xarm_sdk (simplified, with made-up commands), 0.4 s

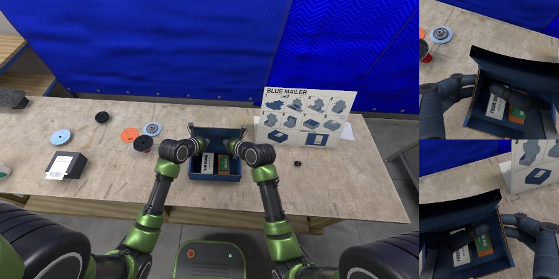R 546 -95 1073, 60 -11 -79, -21 -98 -3, 17, tips 0 -9 129, 12 23 130, -12 28 130. L 546 87 1074, 60 10 -80, 20 -98 2, 18, tips 0 9 130, 12 -24 130, -12 -28 131. Base. Head 3 57. Camera 101 3 1792, 54 3 -84, 5 -100 0
right.set_servo_cartesian([545.8, -94.9, 1073.5, -178.1, -37.3, -13.2])
right.set_gripper_position(113)
right.move_thumb(0.0, -8.6, 129.5)
right.move_index(11.5, 22.7, 130.4)
right.move_middle(-11.5, 27.9, 130.3)
left.set_servo_cartesian([545.8, 86.7, 1074.0, 178.3, -37.3, 12.7])
left.set_gripper_position(122)
left.move_thumb(0.0, 9.2, 129.6)
left.move_index(11.5, -23.9, 130.5)
left.move_middle(-11.5, -28.2, 131.0)
base.move(0.0, 0.0, 0.0)
head.move(2.9, 57.3)

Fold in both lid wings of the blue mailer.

right.set_servo_cartesian([536.1, -93.9, 1066.4, -175.2, -43.3, -14.4])
right.set_gripper_position(0)
right.move_thumb(0.0, 1.5, 122.0)
right.move_index(11.5, 13.6, 126.6)
right.move_middle(-11.5, 18.2, 127.0)
left.set_servo_cartesian([536.4, 85.7, 1066.9, 175.5, -43.3, 13.8])
left.set_gripper_position(8)
left.move_thumb(0.0, -0.5, 122.4)
left.move_index(11.5, -14.9, 127.3)
left.move_middle(-11.5, -18.3, 127.6)
base.move(0.0, -0.1, 0.0)
